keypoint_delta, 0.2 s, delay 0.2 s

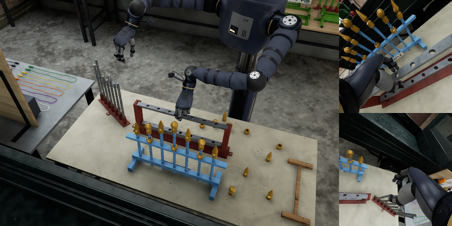R -207 760 1120, 0 100 0, -68 0 -73, 40, tips 15 20 125, 24 74 126, 6 74 125, -10 40 66, -21 39 59. L 45 1049 1024, 0 100 -1, 38 1 93, 35, tips 15 -22 124, 24 -72 125, 7 -72 126, -10 -40 63, -22 -40 55. Base. Camera 1252, -1 71 70, 100 1 0

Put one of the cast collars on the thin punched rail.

R500500500503500503497500497t500500500i500500500m500500500r500500500l500500500 L500493500501501504498501496t500500500i500500500m500500500r500500503l500500504 B500500500
